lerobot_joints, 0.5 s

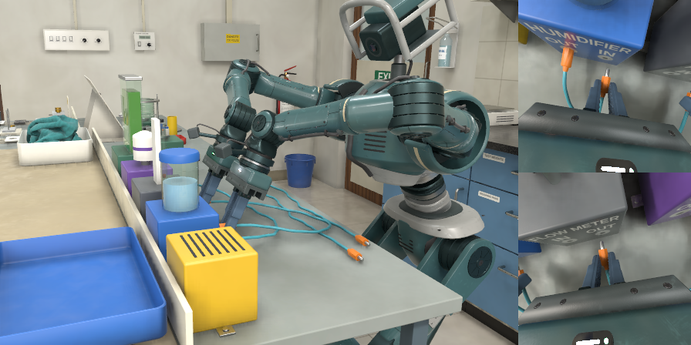R joints 109 16 -111 95 -98 70 -98, 530 -28 54, 43 -2 -90, -1 -100 2, 14. L joints 110 37 -111 106 -102 68 -107, 526 141 53, 43 0 -90, 0 -100 0, 15. Torso joints 248. Base. Camera 823 1032 393, -36 -90 -24, -93 37 1
{"right_j1.pos": 109.4, "right_j2.pos": 16.1, "right_j3.pos": -110.5, "right_j4.pos": 94.9, "right_j5.pos": -98.2, "right_j6.pos": 69.6, "right_j7.pos": -98.5, "right_grip.pos": 13, "left_j1.pos": 109.7, "left_j2.pos": 36.5, "left_j3.pos": -111.4, "left_j4.pos": 106.4, "left_j5.pos": -102.0, "left_j6.pos": 68.0, "left_j7.pos": -106.9, "left_grip.pos": 13, "t1.pos": 248.1, "forward.pos": 0.0, "left.pos": 0.0, "turn_left.pos": 0.0}

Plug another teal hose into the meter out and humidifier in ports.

{"right_j1.pos": 109.1, "right_j2.pos": 16.5, "right_j3.pos": -110.6, "right_j4.pos": 93.4, "right_j5.pos": -98.0, "right_j6.pos": 69.3, "right_j7.pos": -100.4, "right_grip.pos": 0, "left_j1.pos": 109.4, "left_j2.pos": 36.8, "left_j3.pos": -111.2, "left_j4.pos": 103.9, "left_j5.pos": -101.3, "left_j6.pos": 67.6, "left_j7.pos": -109.7, "left_grip.pos": 0, "t1.pos": 248.1, "forward.pos": -0.1, "left.pos": 0.0, "turn_left.pos": 0.0}
